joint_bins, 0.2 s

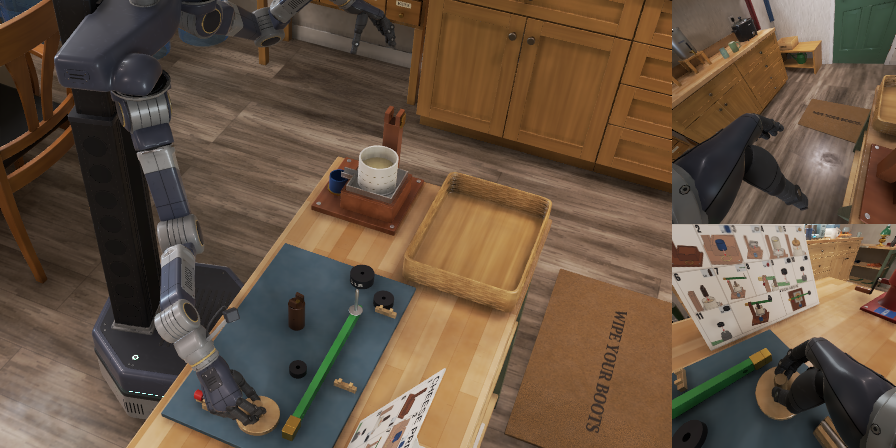R joints 55 36 20 62 24 -61 1, 428 -683 52, 55 21 -81, 35 -94 0, 16, tips 15 30 124, 24 60 125, 6 61 125, -10 40 61, -21 39 55. L joints 59 63 -44 103 44 -100 52, 524 347 292, 18 -27 -95, -82 -57 1, 96, tips 15 12 123, 21 -106 124, 4 -106 125, -13 -107 122, -28 -104 102. Torso joints 570. Base. Camera 695 -1633 1450, -9 73 -68, 99 15 3

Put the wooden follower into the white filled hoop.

128 128 128 129 128 127 129 1 128 129 128 128 128 128 128 128 129 128 128 127 127 128 127 128 128 128 128 128 128 128 255 128 128 128 128 128 128 128 128 128 128 128 128 128 128 128 128 128 128 128
